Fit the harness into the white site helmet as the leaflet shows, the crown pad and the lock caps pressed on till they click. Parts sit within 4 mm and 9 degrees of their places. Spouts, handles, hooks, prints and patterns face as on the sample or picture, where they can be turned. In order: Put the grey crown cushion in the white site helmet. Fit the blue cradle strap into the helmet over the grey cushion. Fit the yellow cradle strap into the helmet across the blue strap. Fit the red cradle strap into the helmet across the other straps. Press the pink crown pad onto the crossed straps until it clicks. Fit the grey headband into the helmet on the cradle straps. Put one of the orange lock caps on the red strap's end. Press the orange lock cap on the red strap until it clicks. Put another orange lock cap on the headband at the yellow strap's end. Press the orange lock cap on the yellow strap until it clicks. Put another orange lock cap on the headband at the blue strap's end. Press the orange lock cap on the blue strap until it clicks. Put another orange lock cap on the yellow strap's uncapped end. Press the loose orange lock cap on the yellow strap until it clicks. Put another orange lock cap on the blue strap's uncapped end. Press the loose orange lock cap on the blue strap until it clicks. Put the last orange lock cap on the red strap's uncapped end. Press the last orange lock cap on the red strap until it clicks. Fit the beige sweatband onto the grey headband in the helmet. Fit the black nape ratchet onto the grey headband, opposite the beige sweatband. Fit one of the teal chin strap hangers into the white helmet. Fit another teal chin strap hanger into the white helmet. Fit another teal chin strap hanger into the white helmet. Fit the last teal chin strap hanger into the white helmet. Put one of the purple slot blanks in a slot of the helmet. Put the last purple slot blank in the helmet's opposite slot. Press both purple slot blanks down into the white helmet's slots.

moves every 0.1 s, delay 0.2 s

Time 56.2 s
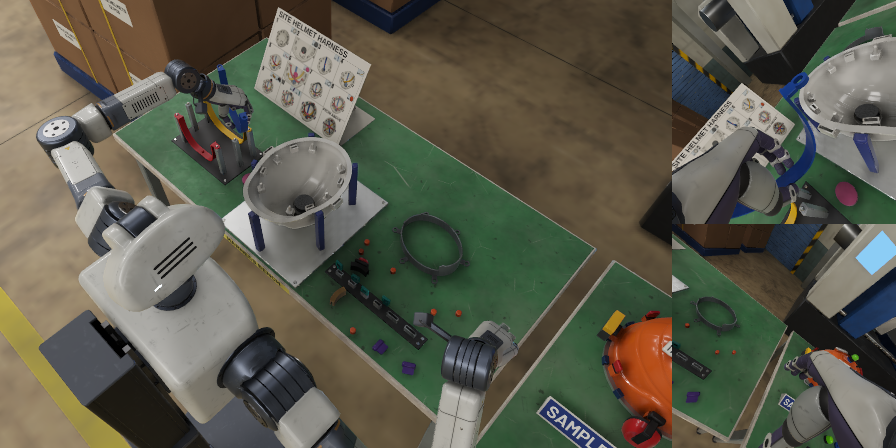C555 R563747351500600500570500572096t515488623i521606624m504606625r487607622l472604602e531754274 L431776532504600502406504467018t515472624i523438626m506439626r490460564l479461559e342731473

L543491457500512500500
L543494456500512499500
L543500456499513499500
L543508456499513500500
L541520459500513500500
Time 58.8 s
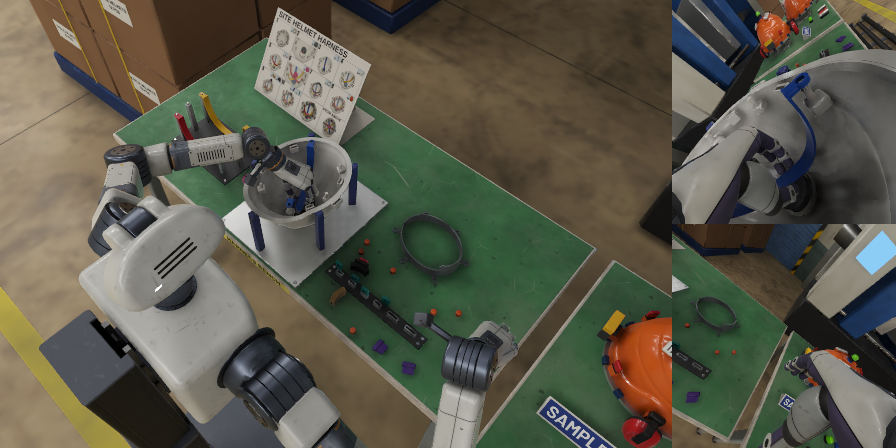C555 R563747351500600500570500572096t515488623i521606624m504606625r487607622l472604602e531754274 L473810491508600500405508529018t515472624i523438626m506439626r490460564l479461559e369758477

L501507500
L500506500
L500506500
L500506499
L500507499
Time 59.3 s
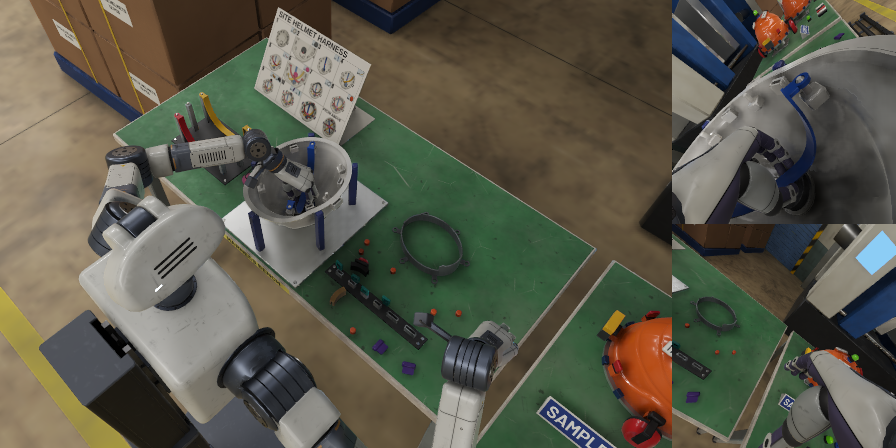C555 R563747351500600500570500572096t515488623i521606624m504606625r487607622l472604602e531754274 L473812491508600501405507530018t515472624i523438626m506439626r490460564l479461559e369759477

L500506500
L500504500
hold
hold
hold
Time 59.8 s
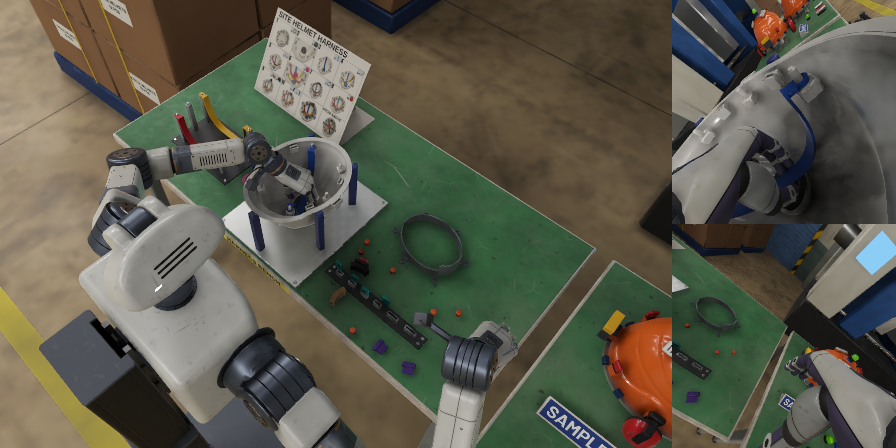C555 R563747351500600500570500572096t515488623i521606624m504606625r487607622l472604602e531754274 L473815491508600501405508530018t515472624i523438626m506439626r490460564l479461559e370760476

Li500501500
Lt499500500i500498500m500498500
Lt500504500i500494500m500493500r500500501l500500501
Lt500506500i500492499m500490499r500500502
Lt500505500i500493500
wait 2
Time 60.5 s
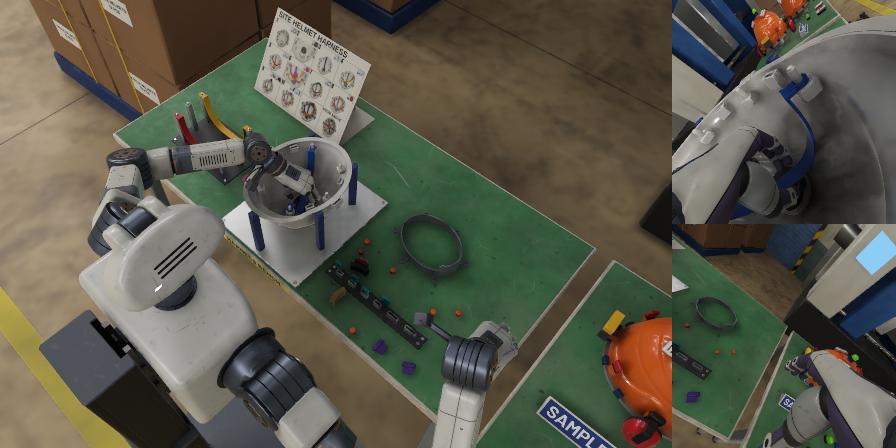C555 R563747351500600500570500572096t515488623i521606624m504606625r487607622l472604602e531754274 L473815491508600501405508530029t515476624i523431625m506431625r490460566l478461559e369760476

hold
hold
hold
L500498500
L500488500500499500500
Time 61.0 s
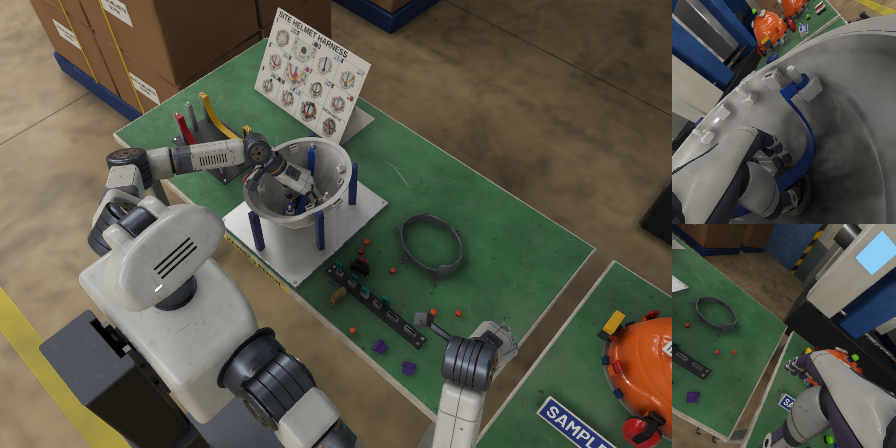C555 R563747351500600500570500572096t515488623i521606624m504606625r487607622l472604602e531754274 L473815491508600501405508530033t515477624i523429626m506429625r490460566l478461560e369760476

L500475501500497500500
L499460502500493500500
L497449503500490501500
L494444507500487501500
L490445514499487501500
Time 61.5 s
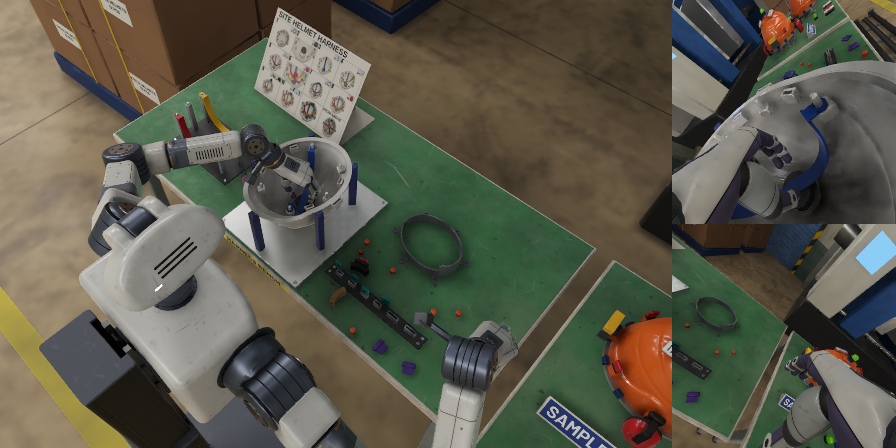C555 R563747351500600500570500572096t515488623i521606624m504606625r487607622l472604602e531754274 L473804492508600502403507524033t515477624i523429626m506429625r490460566l478461560e368757477

L484450523499487500500
L478458530499487500500
L472470538500487500500e479477499
L468482543499487501500e478479497
L466493547499487501500
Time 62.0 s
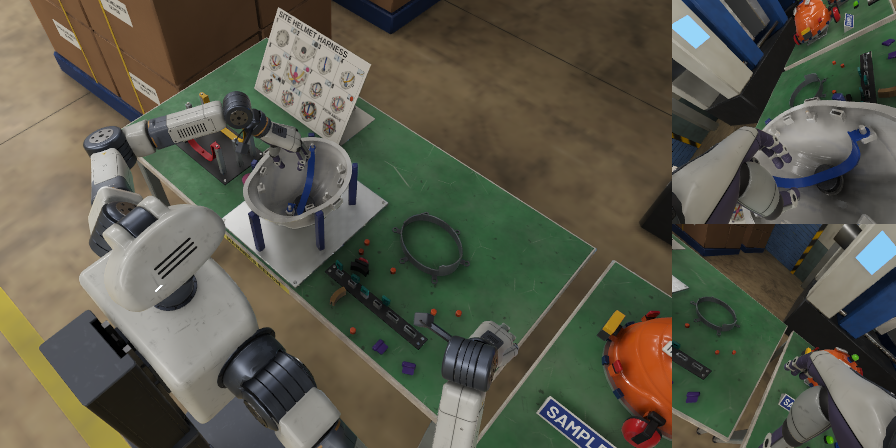C555 R563747351500600500569500572096t515488623i521606624m504606625r487607622l472604602e531754274 L465780501507600503400507502033t515477624i523429626m506429625r490460566l478461560e361746480

L465501547499487501500
L465507547500487500500
L465510547500487500500
L466512547500487500500
L466512547500487501500
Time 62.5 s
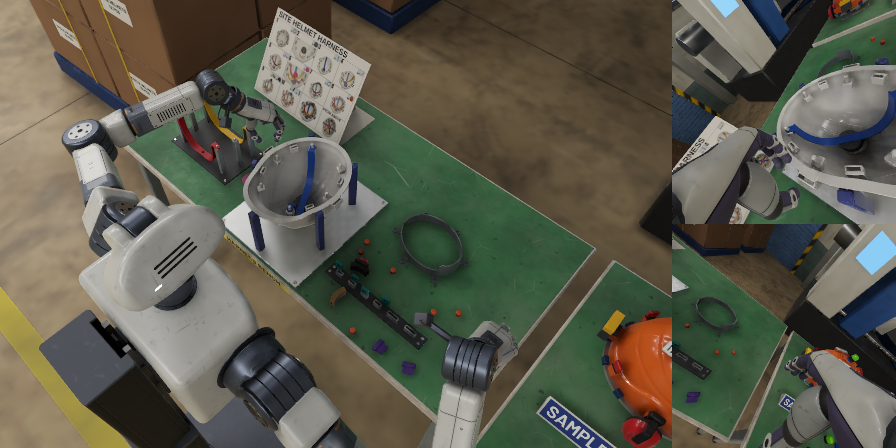C555 R563747351500600500569500572096t515488623i521606624m504606625r487607622l472604602e531754274 L448778523506600503402506480033t515477624i523429626m506429625r490460566l478461560e352738477

L466513547500487501500
L466514546500487501500
L466517545500487500500
L468522544500487500500
L470528541500486500500
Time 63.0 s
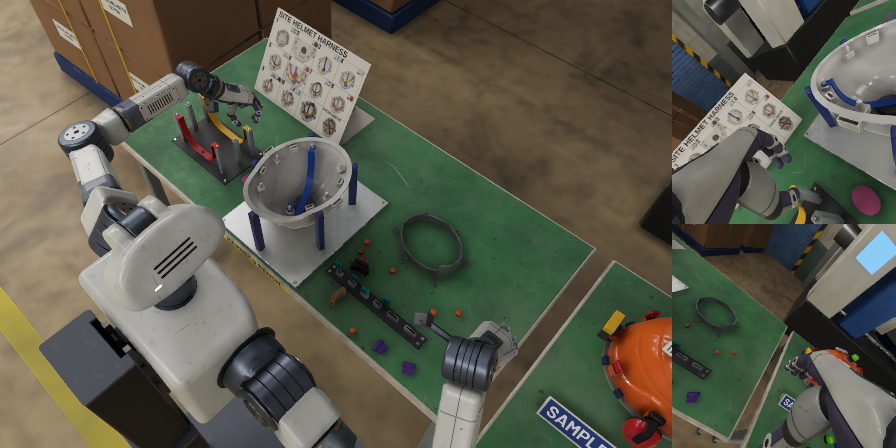C555 R563747351500600500570500572096t515488623i521606624m504606625r487607622l472604602e531754274 L431785545504600503409505459033t515477624i523429626m506429625r490460566l478461560e350738476

L472534538500486501500
L476541533500487501500
L480548528500487501500e518516502
L487552519500487500500
L492550512500488500500
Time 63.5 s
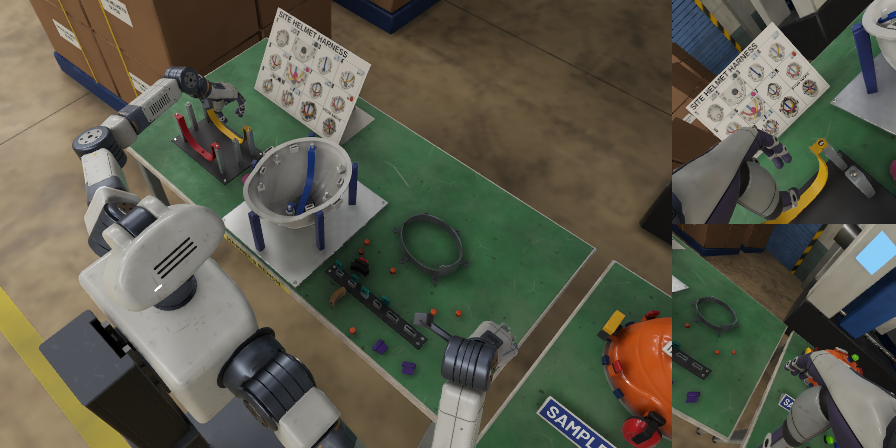C555 R563747351500600500569500572096t515488623i521606624m504606625r487607622l472604602e531754274 L418798562504600503419504442033t515477624i523429626m506429625r490460566l478461560e356744478

L496542505500491500500
L498529502500494500500
L500515500501496500500
hold
hold
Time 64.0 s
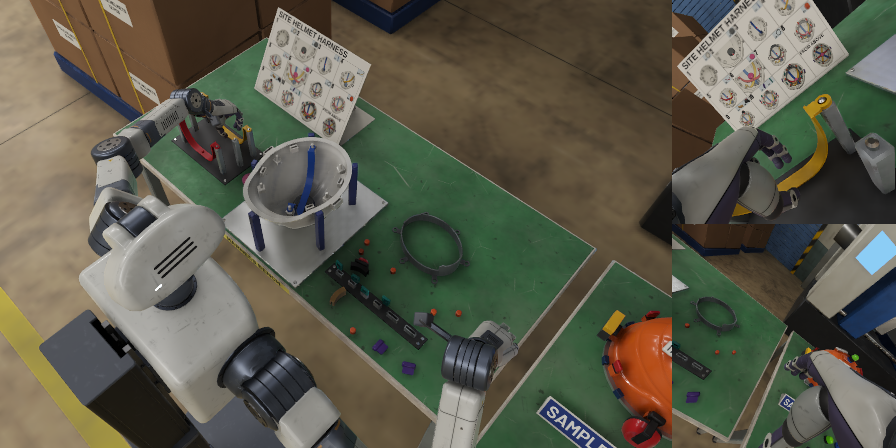C555 R563747351500600500570500572096t515488623i521606624m504606625r487607622l472604602e531754274 L413820568503600502430504428033t515477624i523429626m506429625r490460566l478461560e364752478

L500500501
L501505501500501501500
L501510501
L501513500
L500511500
